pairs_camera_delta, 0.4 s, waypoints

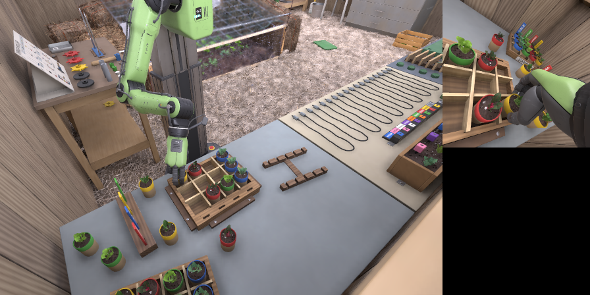R -139 92 761, -12 72 68, -1 69 -73, 40, tips 15 19 124, 24 74 125, 6 74 125, -10 42 57. Base. Camera 1485, -2 -72 -69

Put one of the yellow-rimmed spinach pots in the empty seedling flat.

position x=+0 y=+4 z=+3 rotation rx=+0.0 ry=-0.4 rz=-0.4 grip=-15 thumb thumb_x=+1 thumb_y=+7 thumb_z=-1 index index_x=-1 index_y=-4 index_z=+0 middle middle_x=+0 middle_y=-3 middle_z=-1 ring ring_x=+0 ring_y=+0 ring_z=+0 | base forward=+0 left=+0 turn_left=+0.0
